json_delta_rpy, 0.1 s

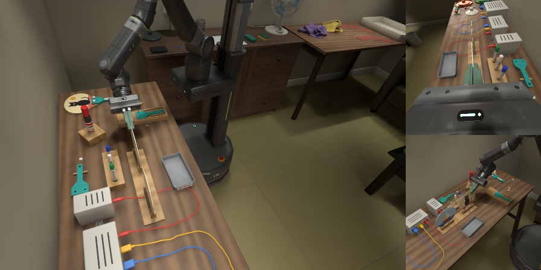R 562 370 165, 11 87 -48, 99 -13 -2, 0. Base. Camera 720 1051 781, -42 -59 -69, -86 51 9

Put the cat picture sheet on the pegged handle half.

{"arm": {"position": {"x": -0.1, "y": -1.4, "z": 11.1}, "rotation": {"roll": 0.1, "pitch": 0.6, "yaw": 0.0}}}
